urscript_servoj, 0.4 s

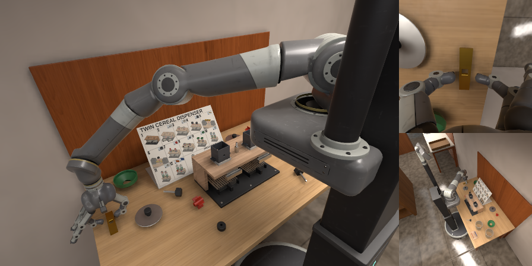R joints -46 91 20 42 -43 59 -40, 478 572 25, 0 -1 -100, 3 100 -1, 40, tips 0 -33 158, 30 124 157, 0 31 160, -30 122 160. Torso joints 920. Base. Camera -198 524 678, 76 -44 -48, -54 -84 -8
servoj([-0.8081, 1.5815, 0.3516, 0.7328, -0.7472, 1.0354, -0.7050])
rq_move(188)
set_thumb([0.000, -0.033, 0.158])
set_index([0.030, 0.124, 0.157])
set_middle([0.000, 0.031, 0.160])
set_ring([-0.030, 0.122, 0.160])
set_torso([0.920])
set_base([0.000, 0.000, 0.0000])

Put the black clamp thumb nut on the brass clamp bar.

servoj([-0.8167, 1.6493, 0.3566, 0.6511, -0.7407, 1.0450, -0.7337])
rq_move(187)
set_thumb([0.000, -0.033, 0.157])
set_index([0.030, 0.125, 0.156])
set_ring([-0.030, 0.126, 0.156])
set_base([0.000, 0.000, 0.0002])
